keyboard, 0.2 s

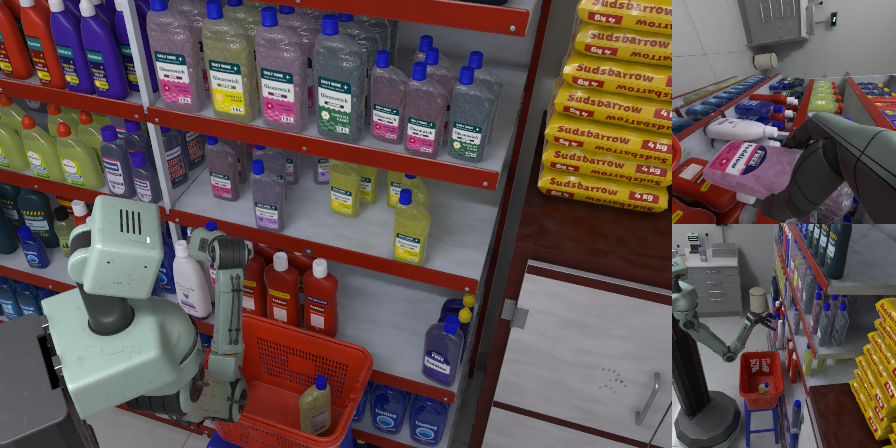R -307 1152 1278, 24 67 71, -95 0 33, 83, tips 20 9 149, 28 111 153, 6 111 150, -16 111 145. Base. Camera 2247, 0 64 77, 100 0 0

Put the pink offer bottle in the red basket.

> d18 f37 s27 q3 x15
